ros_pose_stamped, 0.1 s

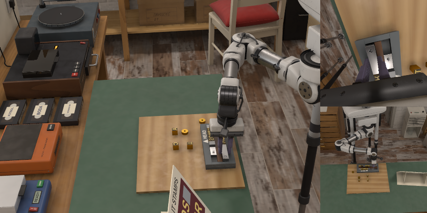R 555 -29 49, 4 -1 -100, 97 -25 4, 20. Base. Camera 1080 1266 1150, -19 -81 -55, -96 26 -5
pose: {position: {x: 0.5553, y: -0.0289, z: 0.0485}, orientation: {x: 0.789, y: 0.614, z: 0.014, w: 0.016}}
gripper: {position: 0.0201}
base: {forward: 0.0000, left: 0.0000, turn_left: 0.000}

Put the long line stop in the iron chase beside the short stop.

pose: {position: {x: 0.5558, y: -0.0290, z: 0.0445}, orientation: {x: 0.789, y: 0.614, z: 0.000, w: -0.001}}
gripper: {position: 0.0002}
base: {forward: -0.0001, left: 0.0001, turn_left: 0.000}
